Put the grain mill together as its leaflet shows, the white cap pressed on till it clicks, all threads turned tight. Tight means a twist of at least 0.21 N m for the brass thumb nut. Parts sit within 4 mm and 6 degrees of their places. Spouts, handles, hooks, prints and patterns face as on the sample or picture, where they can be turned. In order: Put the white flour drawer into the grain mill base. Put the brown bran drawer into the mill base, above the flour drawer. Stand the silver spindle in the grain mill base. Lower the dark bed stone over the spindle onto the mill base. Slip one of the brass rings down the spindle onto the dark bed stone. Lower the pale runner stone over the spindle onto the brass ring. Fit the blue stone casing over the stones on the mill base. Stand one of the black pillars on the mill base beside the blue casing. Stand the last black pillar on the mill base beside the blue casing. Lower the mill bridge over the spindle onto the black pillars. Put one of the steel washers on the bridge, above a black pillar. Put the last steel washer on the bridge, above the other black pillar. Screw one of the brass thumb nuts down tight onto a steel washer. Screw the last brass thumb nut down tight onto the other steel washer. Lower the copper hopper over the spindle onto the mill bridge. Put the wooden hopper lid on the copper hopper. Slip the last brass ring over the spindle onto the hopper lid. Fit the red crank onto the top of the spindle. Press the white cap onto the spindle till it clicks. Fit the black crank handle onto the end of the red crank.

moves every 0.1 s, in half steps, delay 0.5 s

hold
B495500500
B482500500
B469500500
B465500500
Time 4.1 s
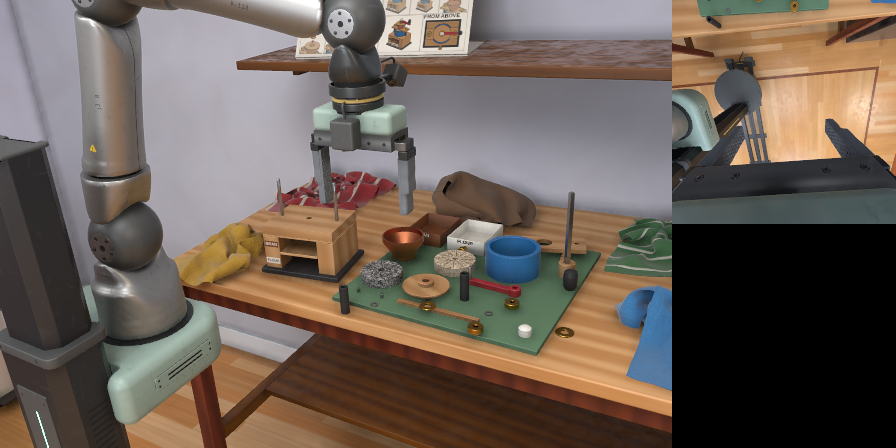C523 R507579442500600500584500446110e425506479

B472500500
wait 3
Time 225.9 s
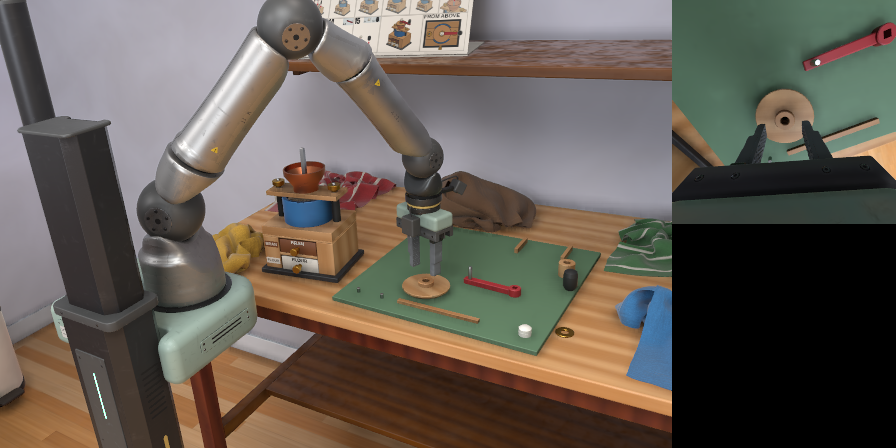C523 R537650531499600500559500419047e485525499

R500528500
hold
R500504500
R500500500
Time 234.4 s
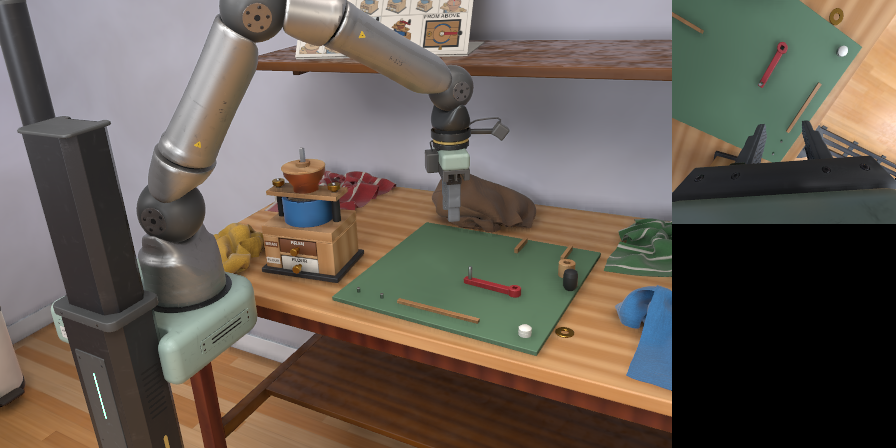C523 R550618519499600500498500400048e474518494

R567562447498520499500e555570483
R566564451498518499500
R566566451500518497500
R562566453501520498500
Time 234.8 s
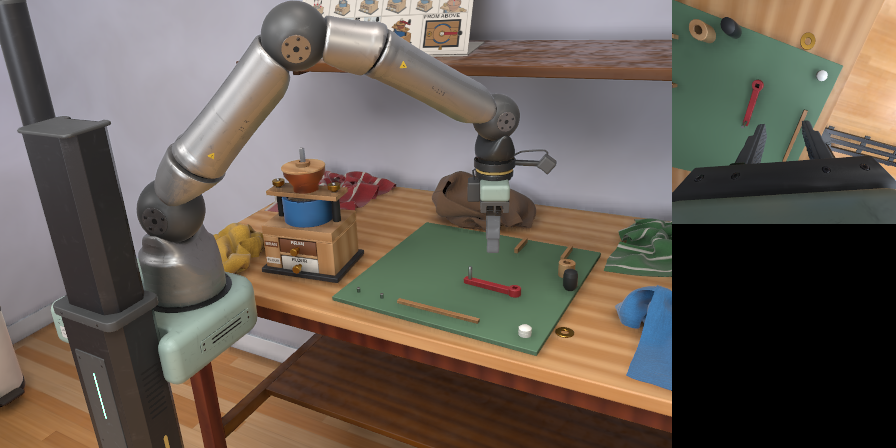C523 R567630506499600500478500402048e488530490

R545554467500522500500
R525540482498520499500
R511518493500512497500
hold
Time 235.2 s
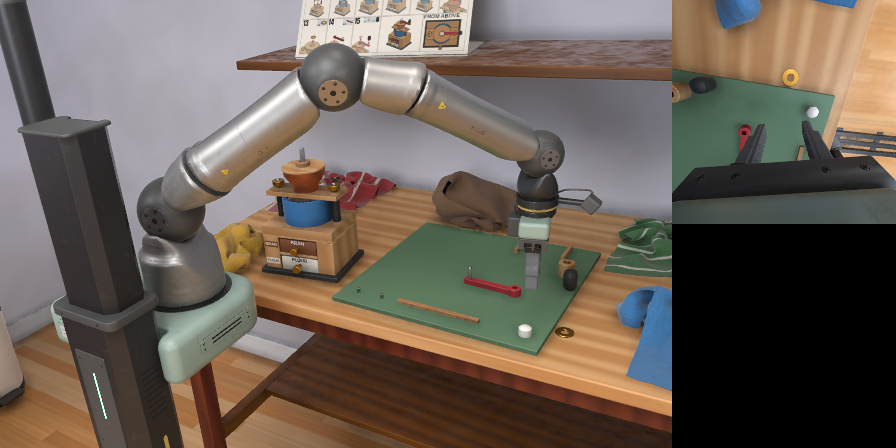C523 R582643495499600500463500407048e501546486

R501500498
hold
R500504500
R499520502
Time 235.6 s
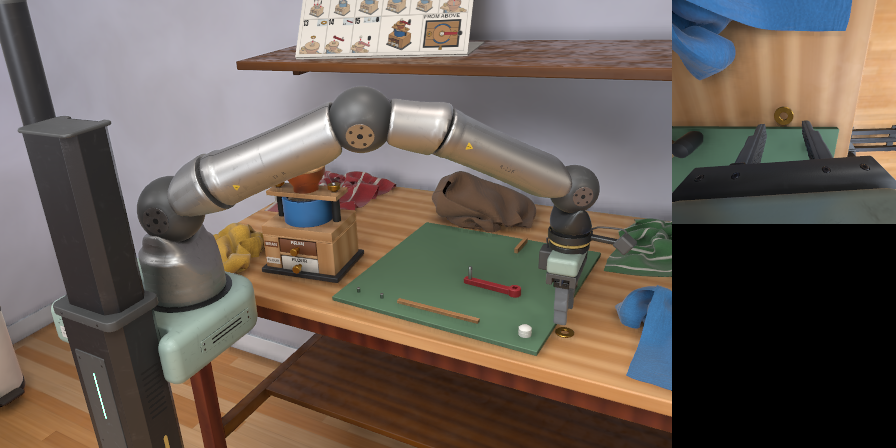C523 R591656487499600500449500414048e509561486

R500536500
R500538500498502499500
R500528500498502499500
hold
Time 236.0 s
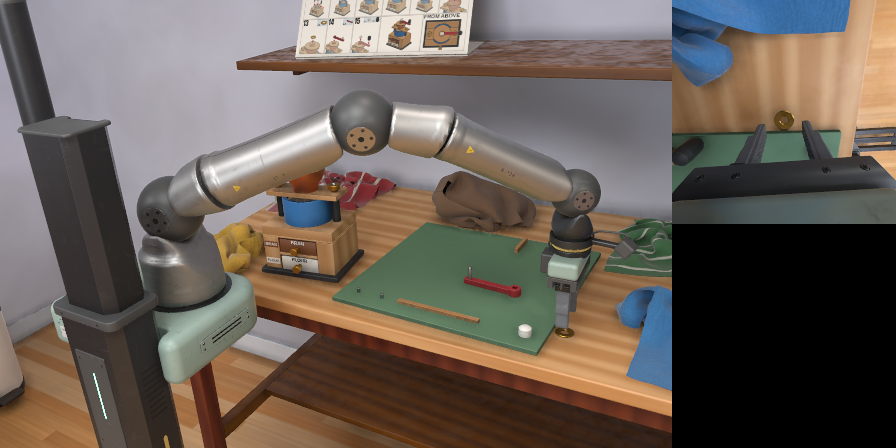C523 R592656487500600501448500415048e509562485

R503504500
R503504500500500500478
hold
hold
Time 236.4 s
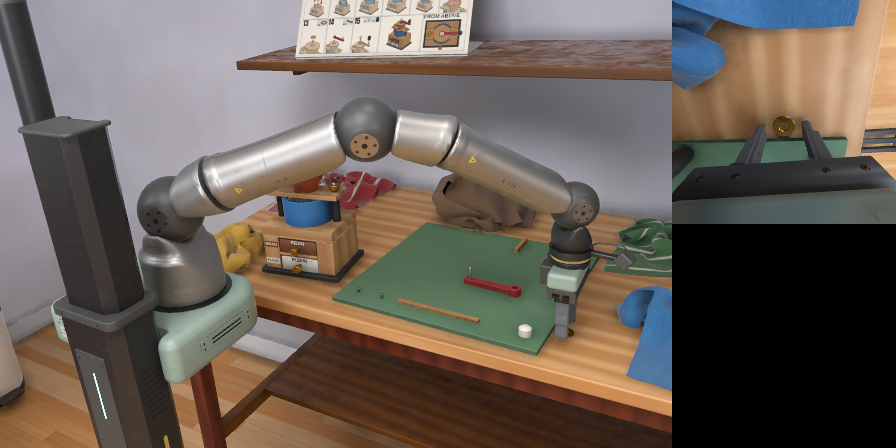C523 R592662487500600500447500415048e510564486

R500504500
hold
hold
R500492500
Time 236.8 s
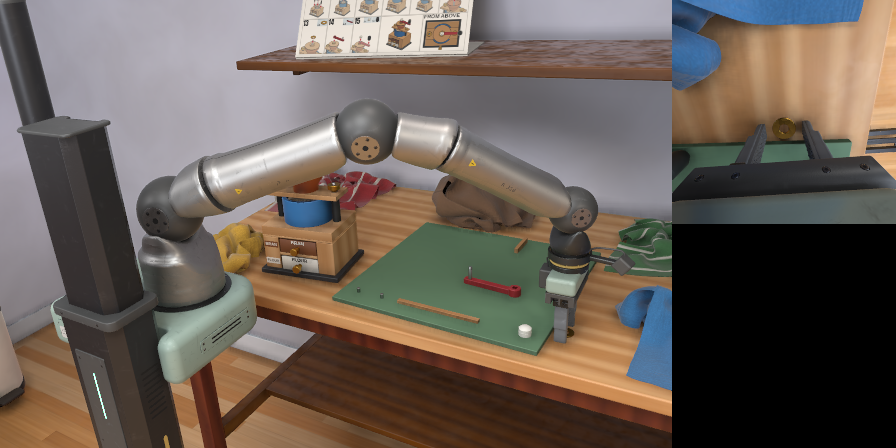C523 R592664487500600500447500415046e511565486

R500478500
R500468500
R495466503
R476460516500496500500
R454454534500494500500e469434500
R436450549
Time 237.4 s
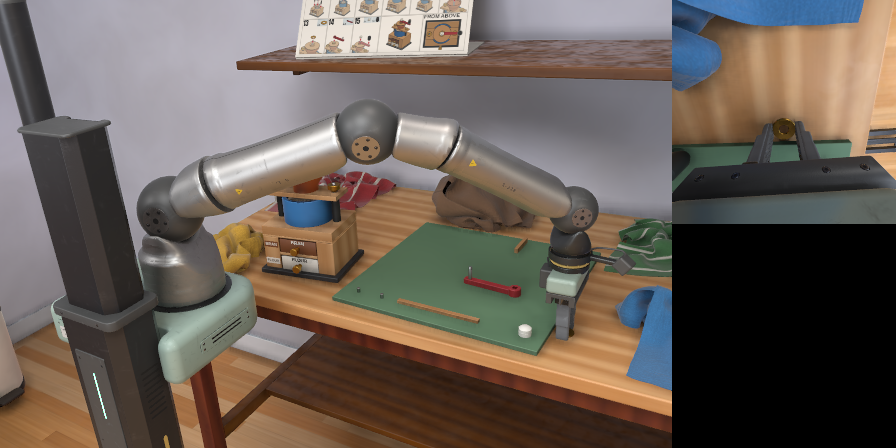C523 R592663487500600500447500415029e511565486

R427452557500496503500
R422450563
R422452560502496501500
R423452558500496500500
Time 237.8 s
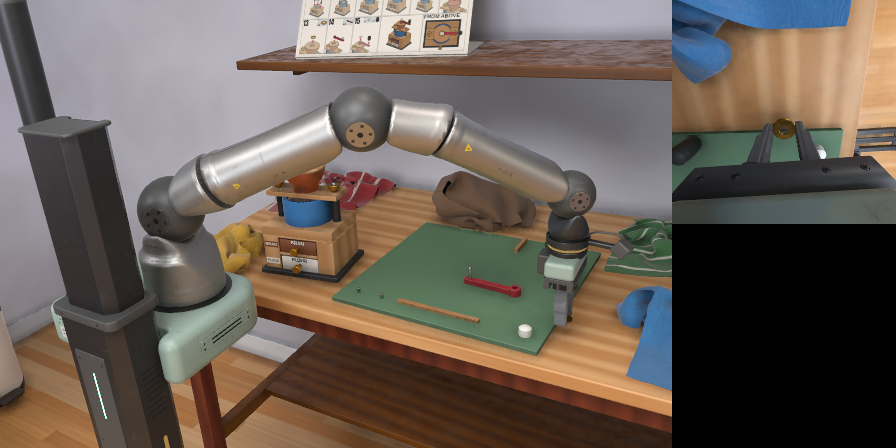C523 R590656488500600500448500415029e508558486

R423452558500496500500e442438520
R422452560502494501500
R423452558
R423452561500496503500
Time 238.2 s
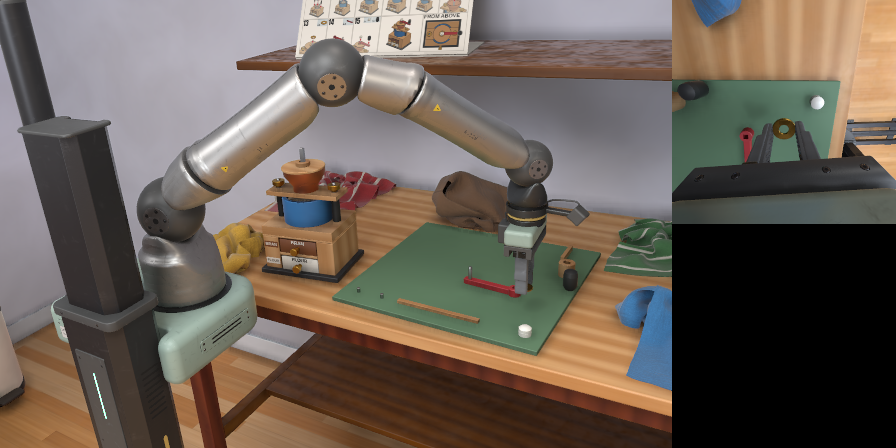C523 R575645501500600500451500413029e497540490

R422452560499494502500
R423452558
R422452560502496501500
R423454558502494501500
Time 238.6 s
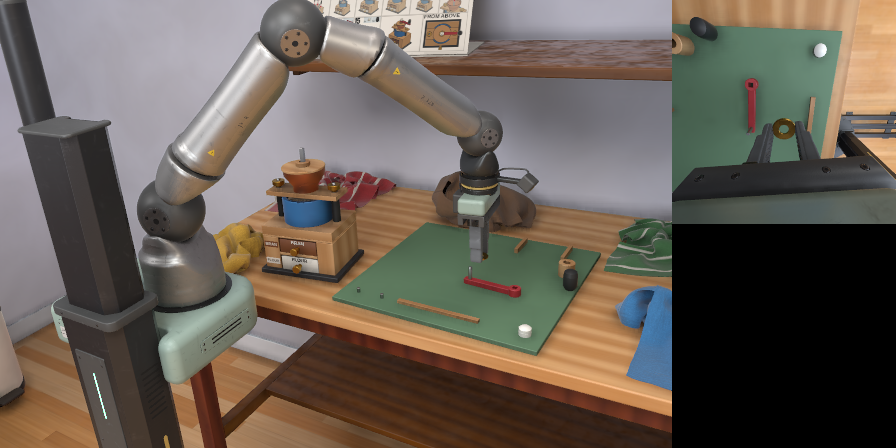C523 R558634513501600500454500411029e484526495

R423452558e431470518
R425452560499496502500
R423452558499494502500
R422452560
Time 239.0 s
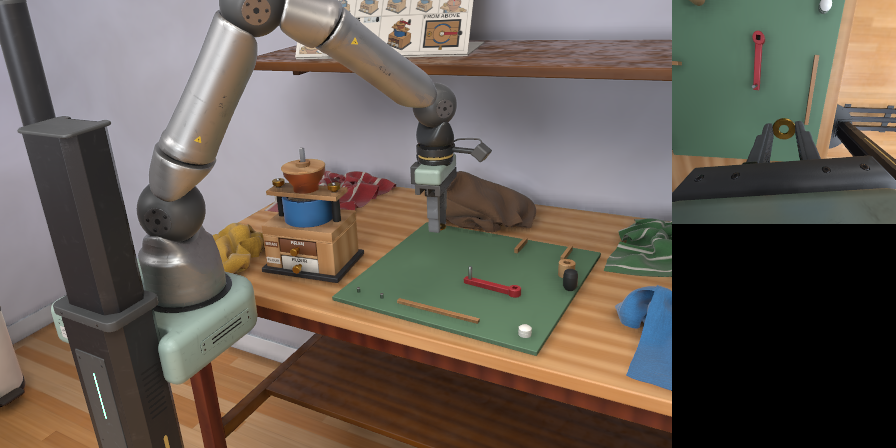C523 R541624527501600500457500410029e469515502

R422452560502496501500
R425452560502494501500
R423454558
R423454558500496500500
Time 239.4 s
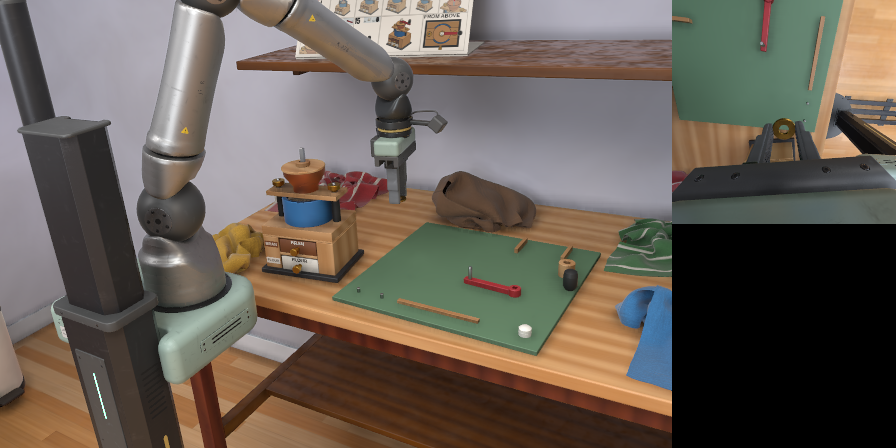C523 R524613540500600500460500408029e453508507

R422454560500496500500
R421460562500496503500
R423470558500496503500
R439494548502494501500
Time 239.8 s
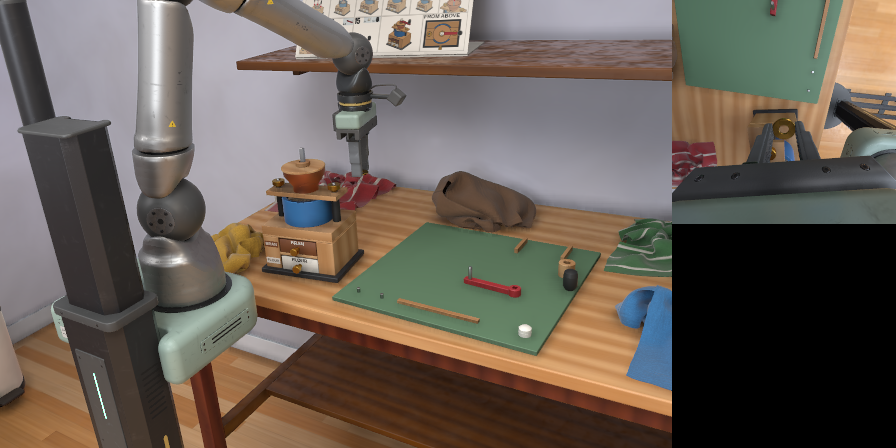C523 R506602553500600500464500407029e437504512

R456516534500494500500
R478516518
R493506505
hold
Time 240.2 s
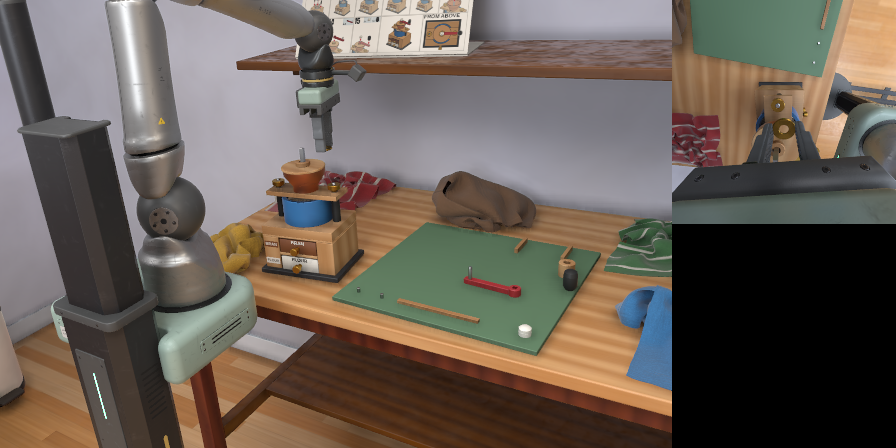C523 R489593567500600500466500406029e423503513

hold
hold
hold
R500502500
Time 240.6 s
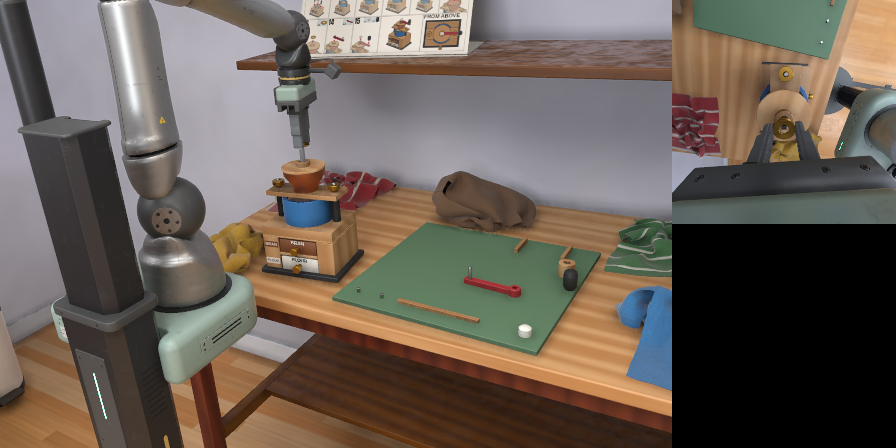C523 R479593575500600500469500405029e420503514

R500506500
R500508500501500498500
R500510500
R497510500
R500512500
R500512500
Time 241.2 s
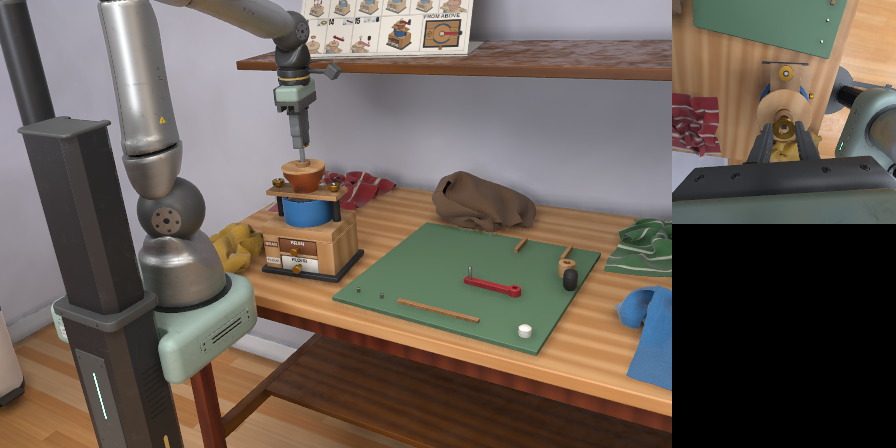C523 R479594575500600500469500405029e420503514

R500510500
R500510500
R500512500
R500512500
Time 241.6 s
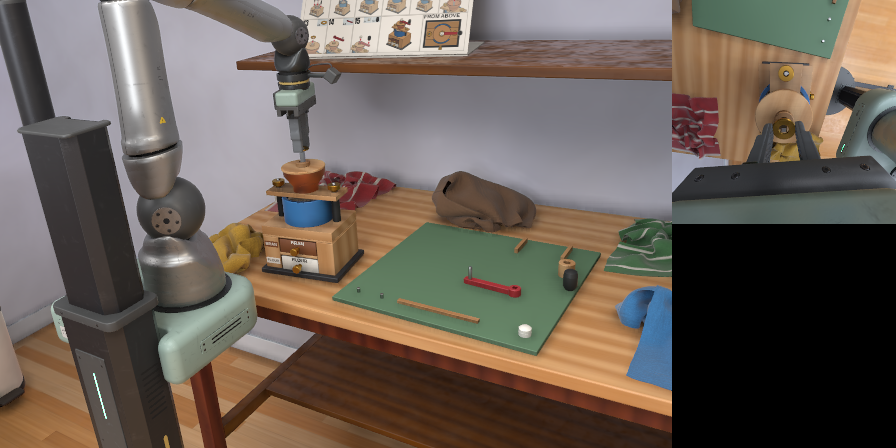C523 R479596575500600500469500405029e421503514

R500510500
R500510500
R500510500
R500510500
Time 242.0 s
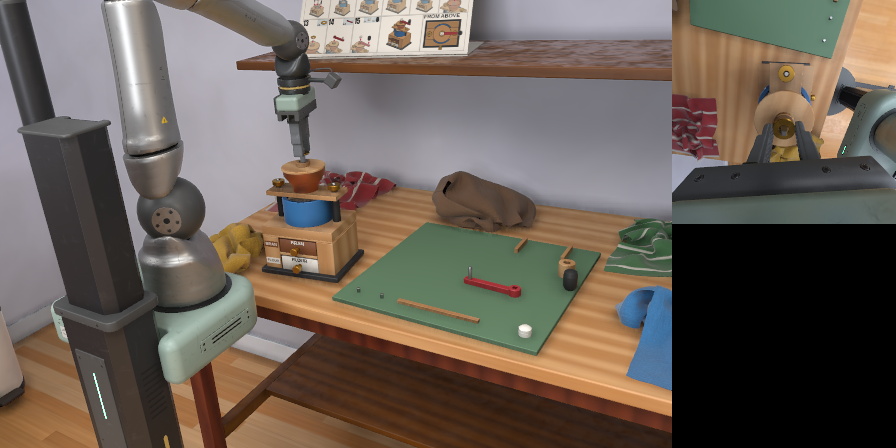C523 R479598575500600500469500405029e422503514

hold
hold
R500500500500500500510
R500500500500500500509
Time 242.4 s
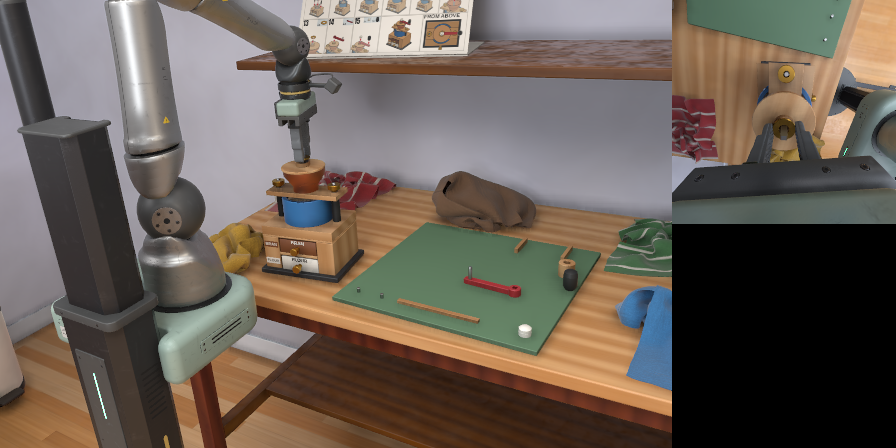C523 R479601575500600500469500405029e424503514

hold
hold
hold
hold
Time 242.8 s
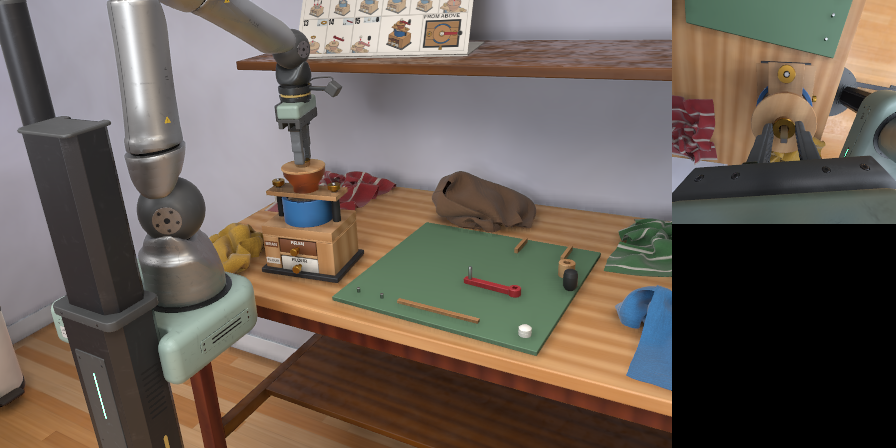C523 R479602575500600500469501405029e424503514

R514480493500502500500
R531462484500506500500
R560474469500508500500
R584498455500508500500
R596514450500508500500
R593520450500510500492
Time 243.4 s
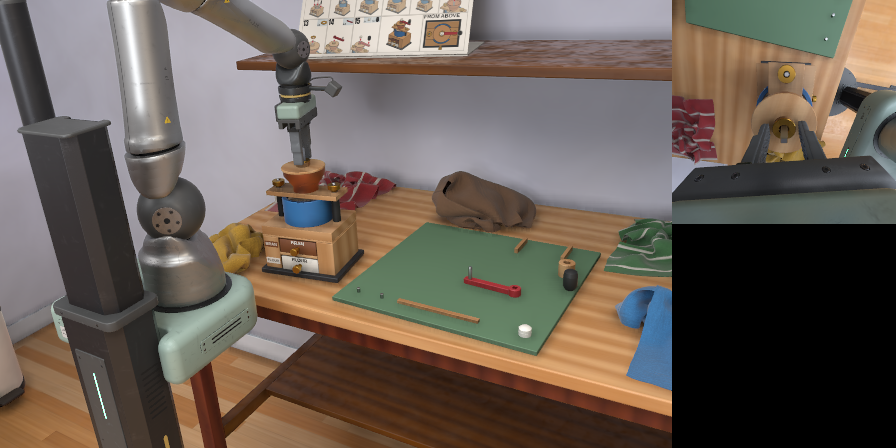C523 R479602575500600500469501405038e424503514

R593530450500510500500e578510487
R592540451500510500500
R588546453500508500500
R585550456498508499500
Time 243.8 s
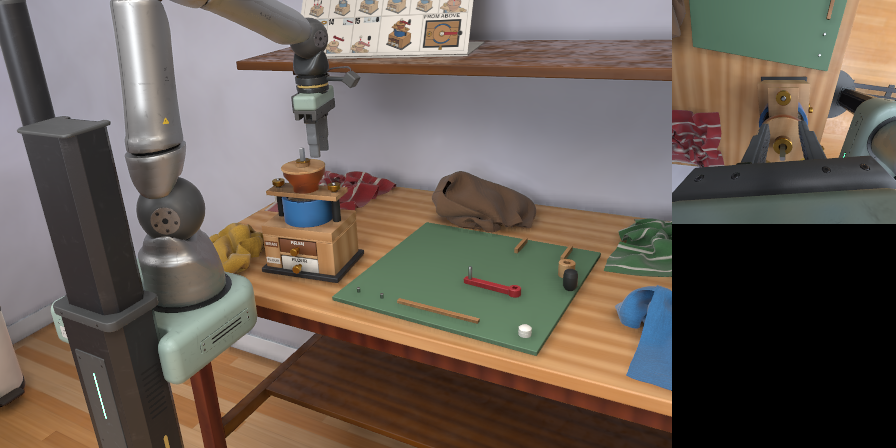C523 R491597568500600501465501406038e428503513

R583554457498508499500
R583558457501508498500
R580560457501508498500
R580558457498508499500e578540481
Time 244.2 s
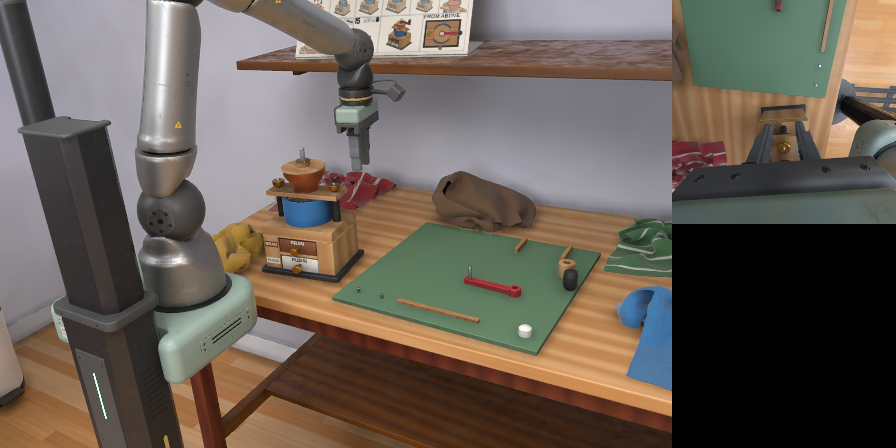C523 R512604557499600501458500409030e445505511

R581558458498508499500
R583560457501510498500
R581560455501508498500
R580560457500506500500
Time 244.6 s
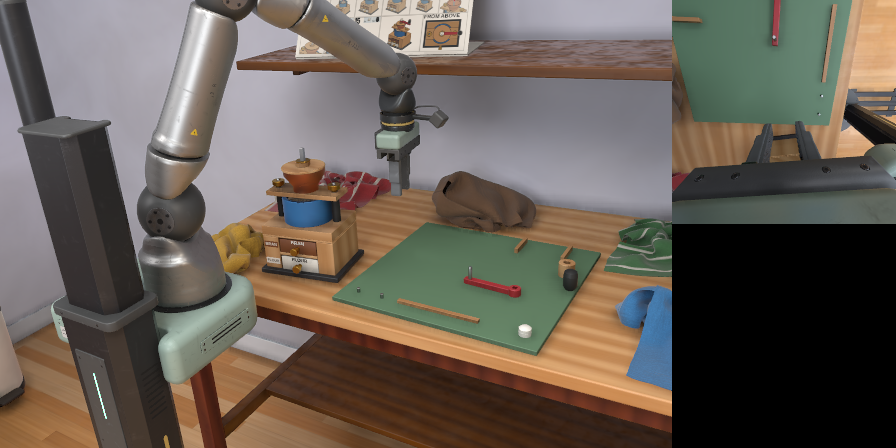C523 R530616547499600501452500412030e463511507

R581560458498506499500
R577560460498508499500e562564484
R561556467500510500500
R544550474501510498500
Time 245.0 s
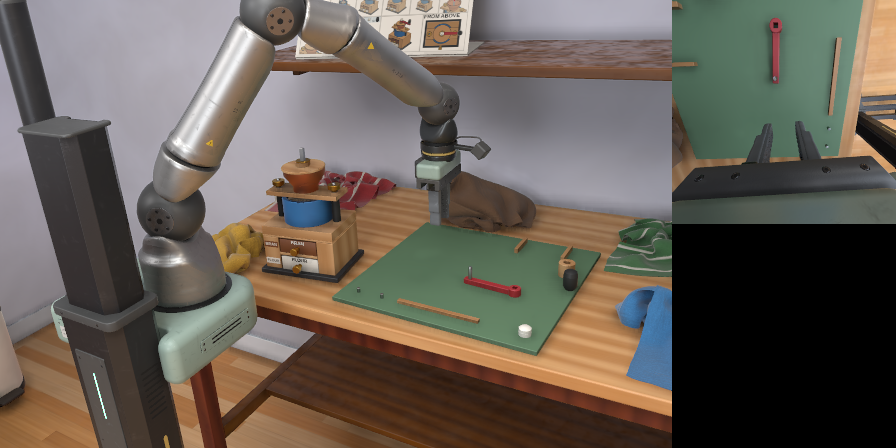C523 R548629537500600501446500416030e480521503

R523528491
hold
hold
hold
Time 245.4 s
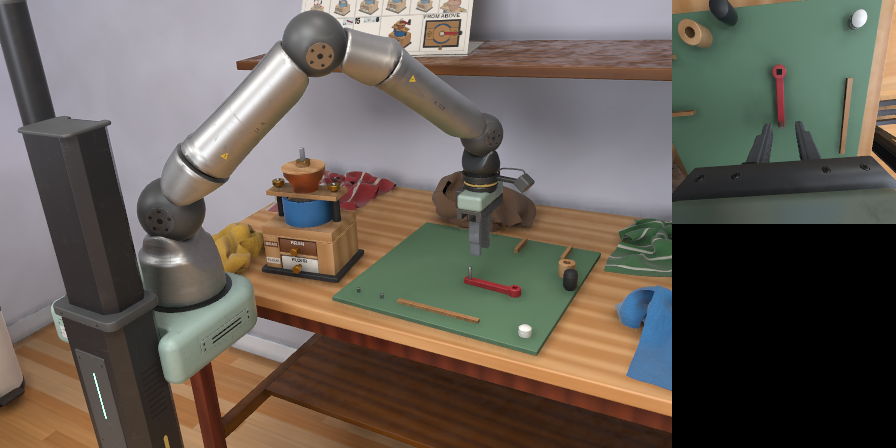C523 R565642528499600500442500418030e495535500

R500518500
R498536499498502499500
R498542499
R500538500
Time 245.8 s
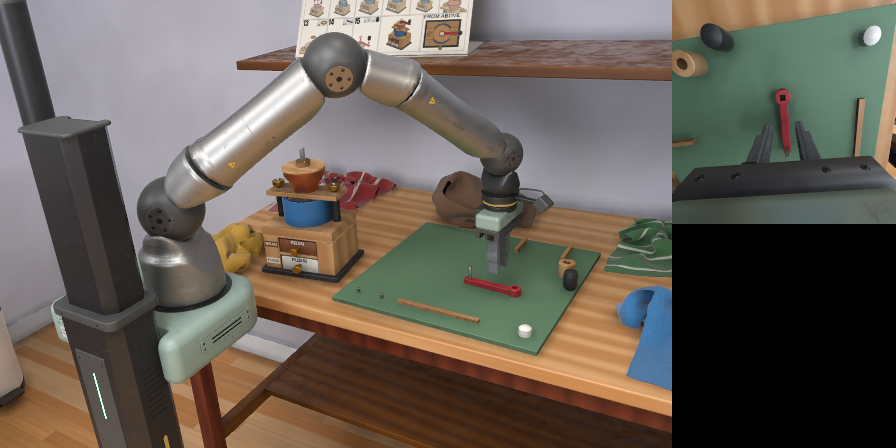C523 R572649524500600501439500421030e500541499

R500532500
R500522500
R500512500
hold
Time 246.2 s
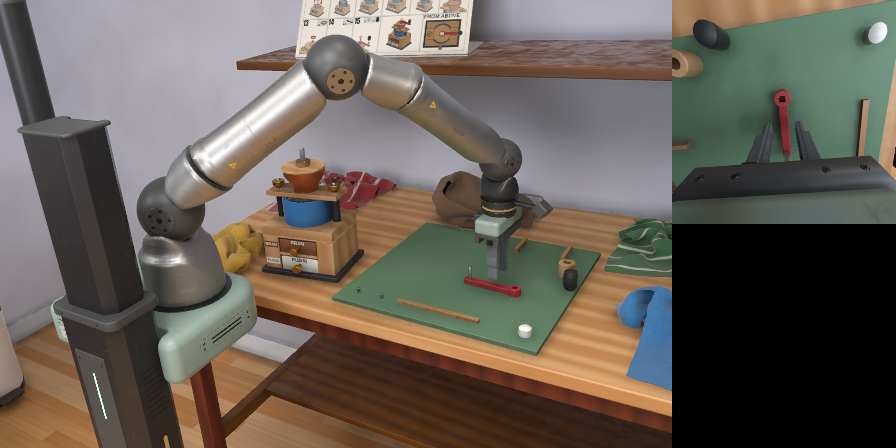C523 R571653524500600500438500422030e501543500

hold
R500498500500500500470
hold
R500500500
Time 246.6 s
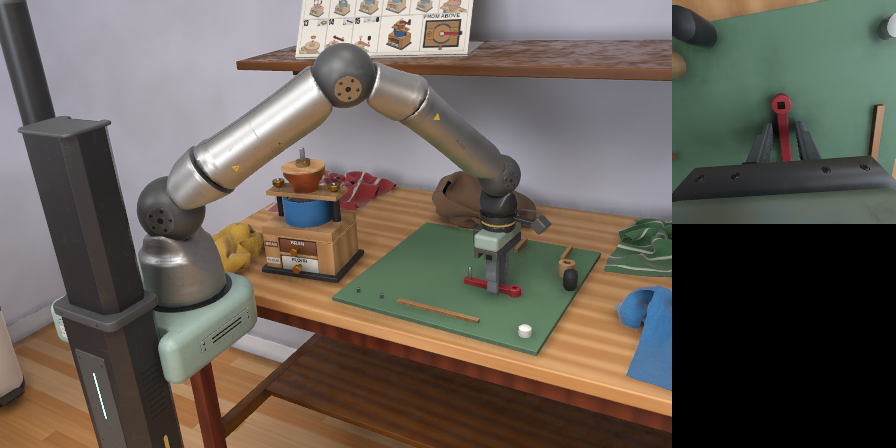C523 R571660524500600500438500422030e503546501

hold
hold
hold
R500488500500490500500
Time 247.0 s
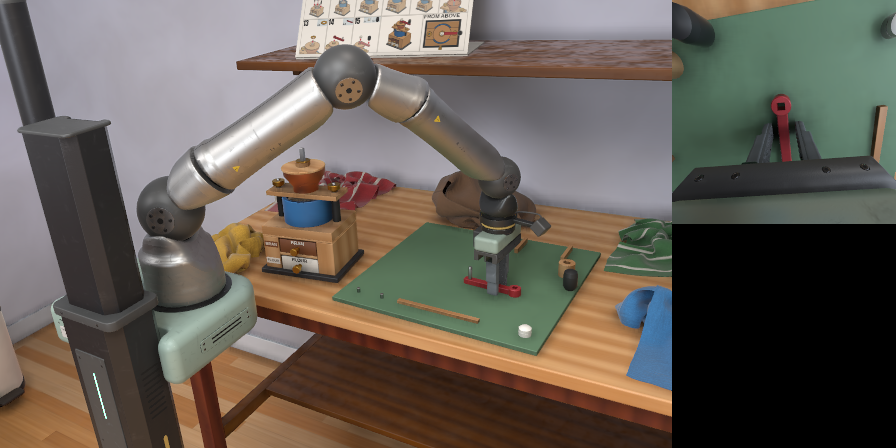C523 R571661524500600500438500422025e504546501

R500476500499480502500
R496474502500472500500
R491478505500466500500
R484474507500462500500e487484484
R479468513500462500500e483480483
R472462515500462500500
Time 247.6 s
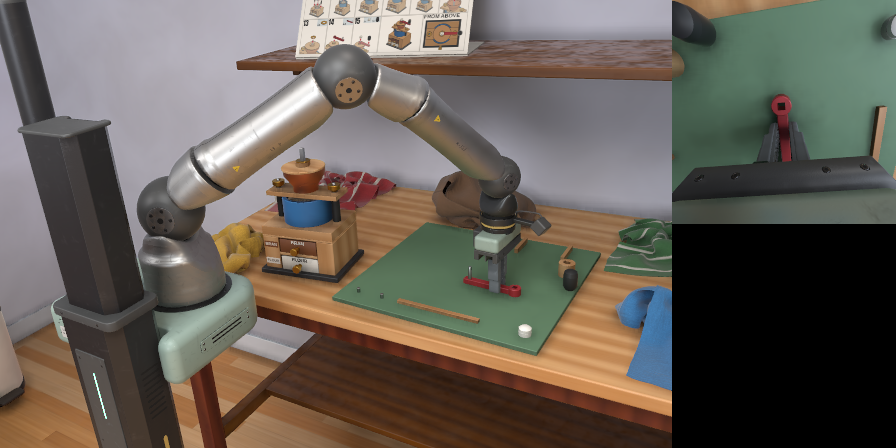C523 R571660524500600500440500420013e503546500

R466456519499462502500
R459448521499462502500
R458444522502462501500
R463450519502462501500
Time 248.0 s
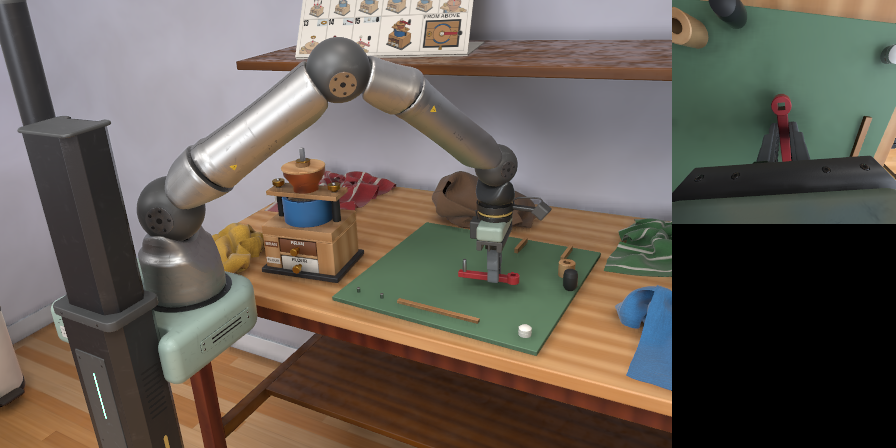C523 R569654525500600500462500407013e501543498

R470462517500464500500
R472470515499464502500
R472470515499462502500
R472470515502462501500
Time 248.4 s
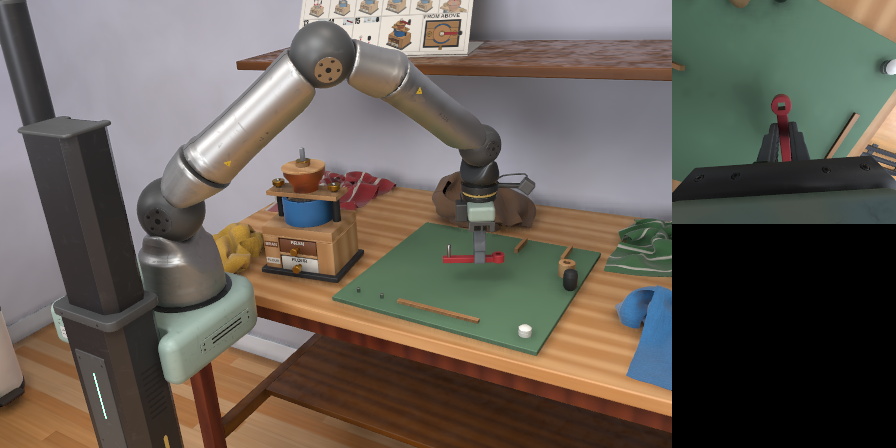C523 R562645529500600499490499400013e495535497

R470470514502462501500e477484487
R469470516500462500500e479484488
R470470517500464500500
R469470519500464500500
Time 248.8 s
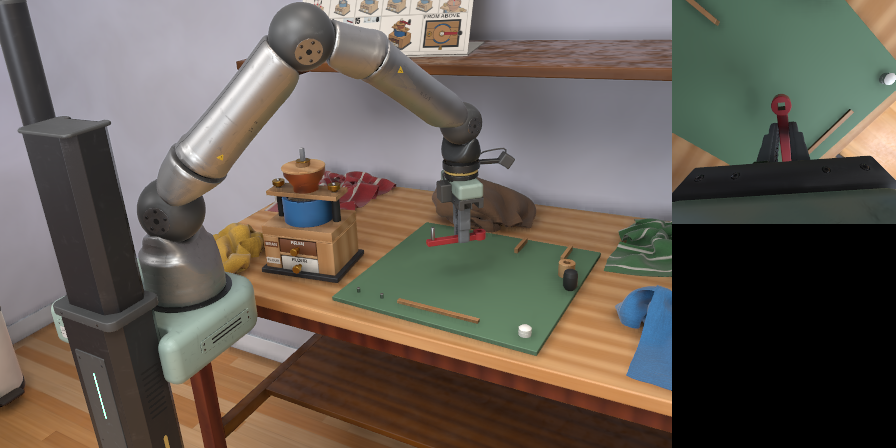C523 R555635533500600499519499402013e488529496

R468472517499462502500
R466472519499462502500
R465474518500464500500
R463474519502464501500
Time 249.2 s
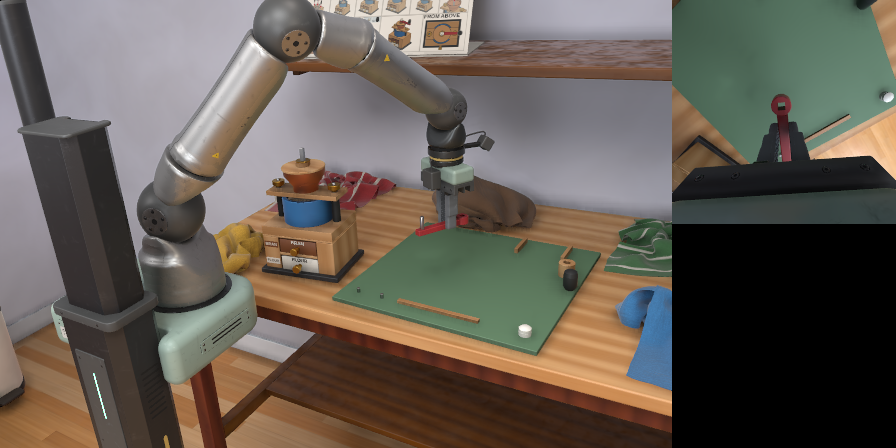C523 R548629537500600500547500412013e483525494

R462474521502462501500
R462474521500462500500e477486494
R459474521500462500500
R461474522500462500500
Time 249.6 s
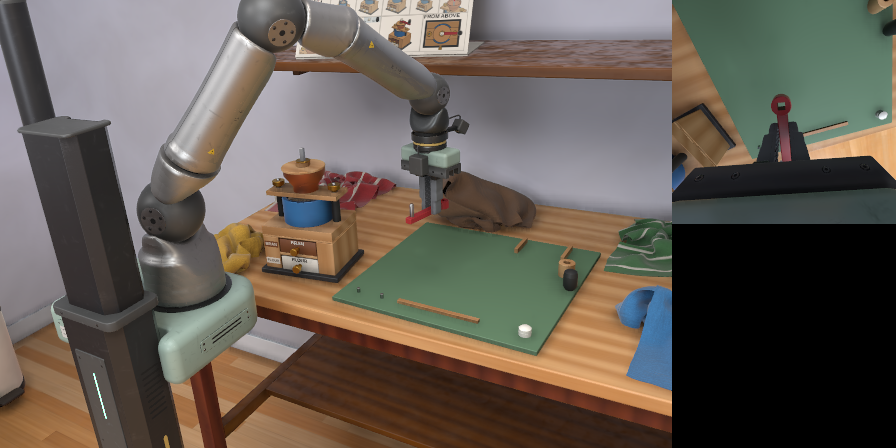C523 R541622541500600499570500429013e478521493

R461476522499462502500
R461476522499464502500
R461476519502464501500
R461476519502462501500
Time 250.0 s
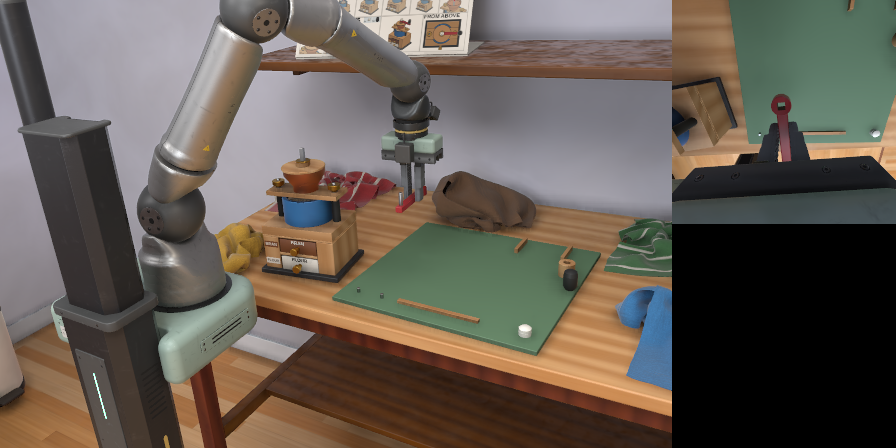C523 R533617546500600500588500452013e472517493

R462478521500462500500e481492495
R464480522500464500500
R462478521500462500500
R462478521500462500500
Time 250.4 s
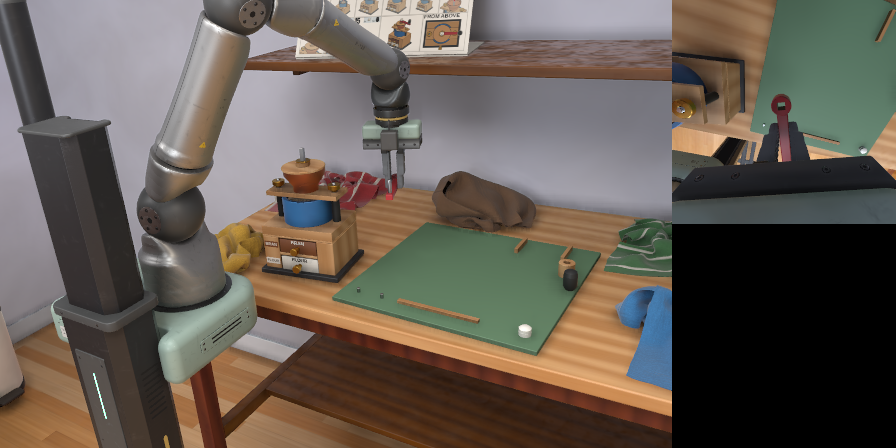C523 R524611550500600499598500479013e466514493

R459478521499462502500
R451472525499464502500
R443468531500464500500e475494495
R442468532500462500500
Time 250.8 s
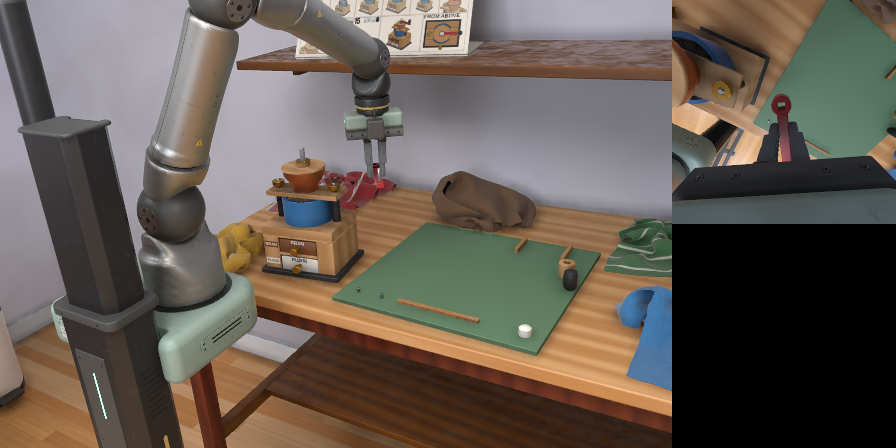C523 R516606555500600500600500508013e461512493

R449472528502462501500
R454476524502462501500
R459480521499462502500
R466484519499464502500
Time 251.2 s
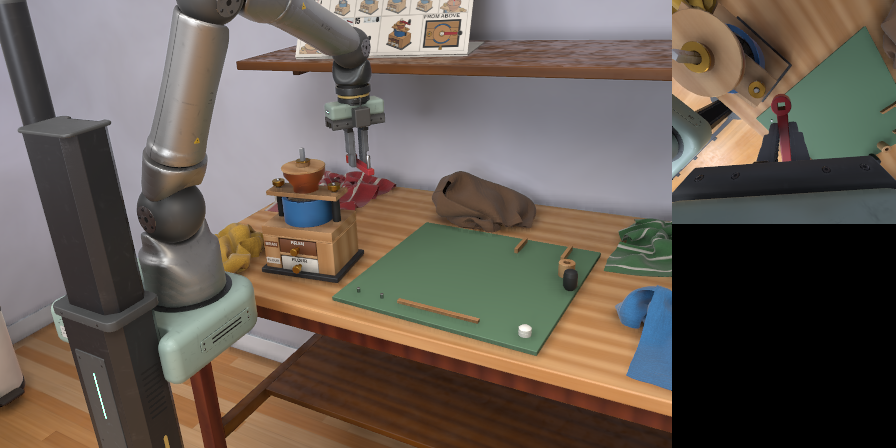C523 R506601560500600499593501536013e456510493

R473488517502464501500
R478492511500462500500
R485498509500462500500
R491504505500468500500
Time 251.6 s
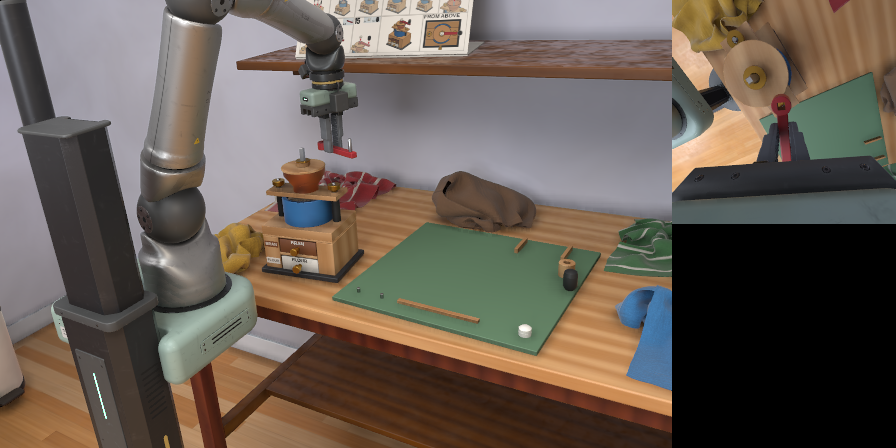C523 R494595566500600500579500562013e454510490

R496506502500478500500
R499504502500488500500
hold
hold
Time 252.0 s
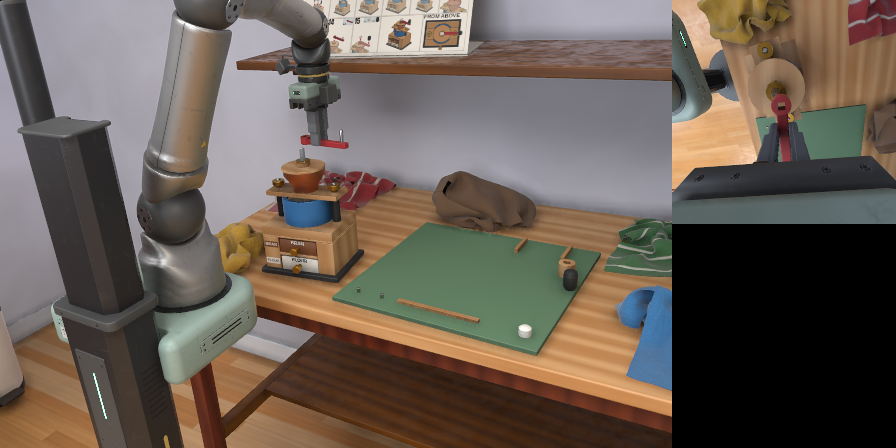C523 R488592570500600499558501581013e458512488

hold
R500500500
R500504500
R500508500
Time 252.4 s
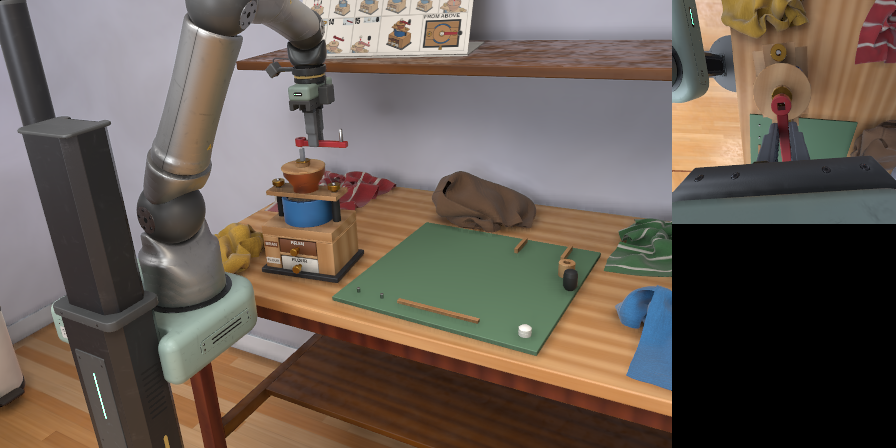C523 R487593571500600499542501591013e462514487

R500510500502500501500
R500510500e496496502
R500510500e495496503
R500510500e500498503
R501510498e503500503
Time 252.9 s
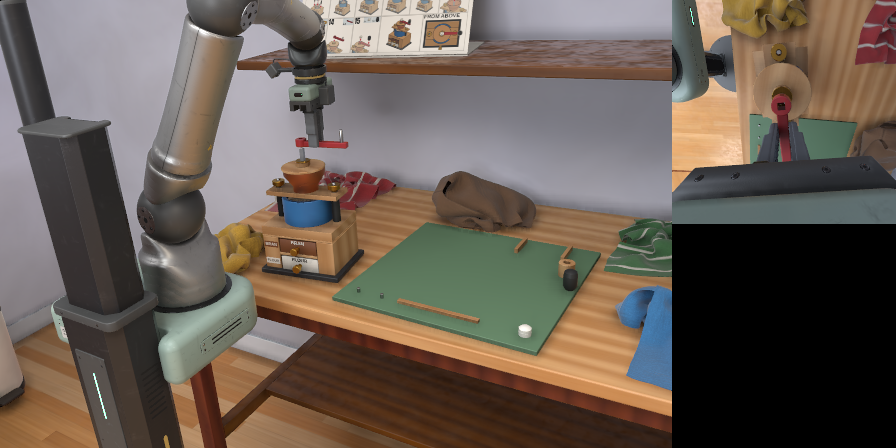C523 R487593571500600499542501591013e462514487

R500510500e502500501
R499512502e500502503
R500512500e502500504
R500510500e503500503
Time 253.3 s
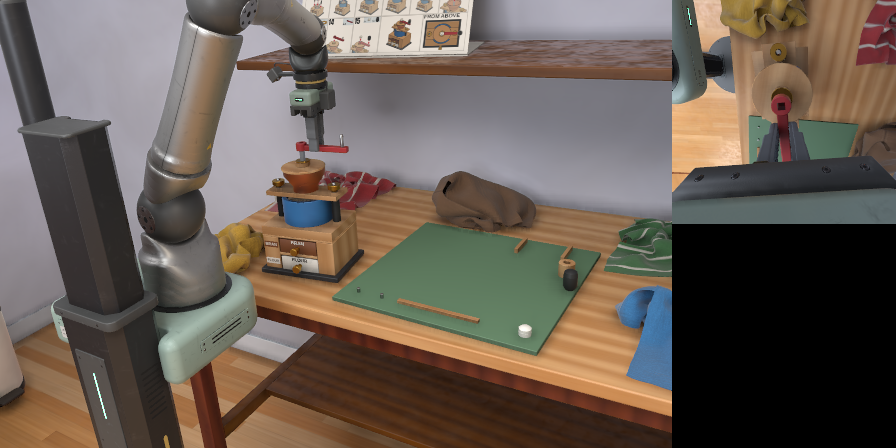C523 R487596571499600500542500591013e462513487

R500510500
R500510500
hold
hold
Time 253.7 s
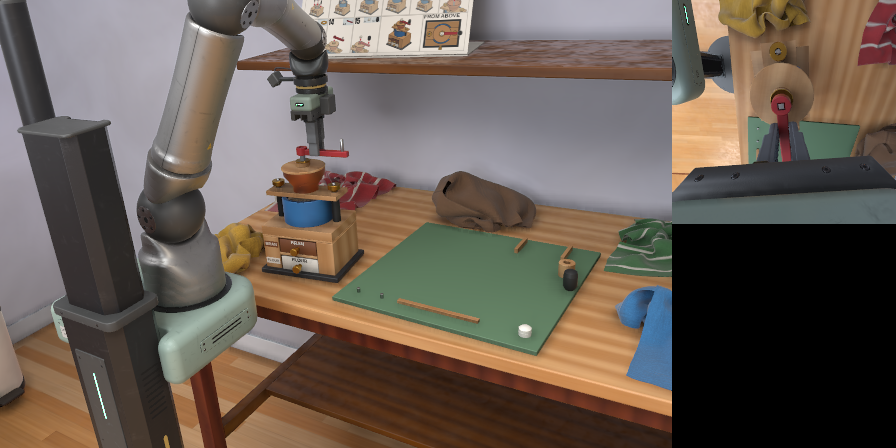C523 R487598571499600500542500591013e463514488

hold
R500500500500500500510
R500500500500500500507
hold
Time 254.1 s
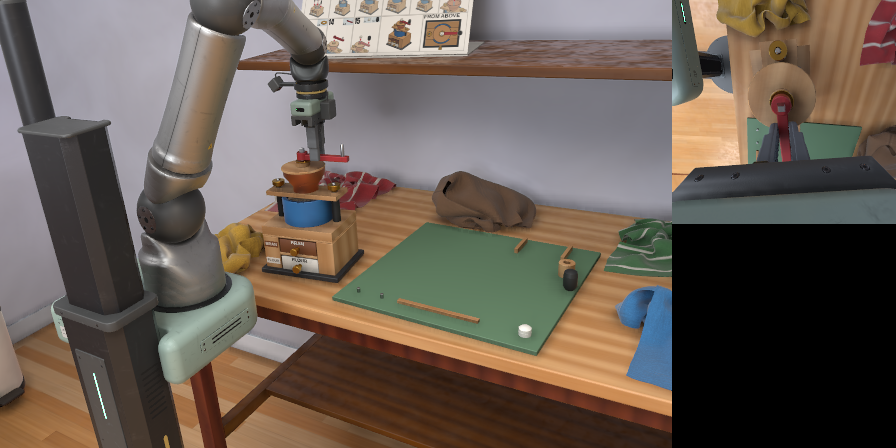C523 R487601571499600500542500591013e463514488

hold
hold
hold
R500470500
R502444494500502500500
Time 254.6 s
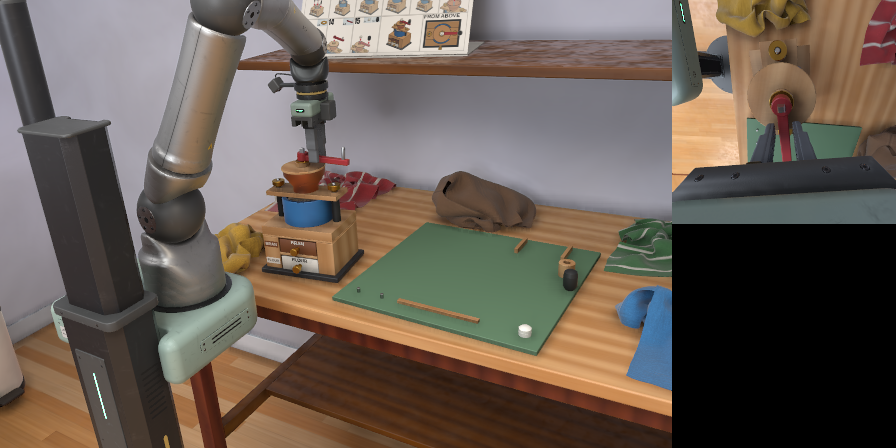C523 R487601571499600500542500591020e463514488

R510458472500512500500
R519488446500520500500
R526516425500518500500
R530534413500516500500
R536542410498516499500
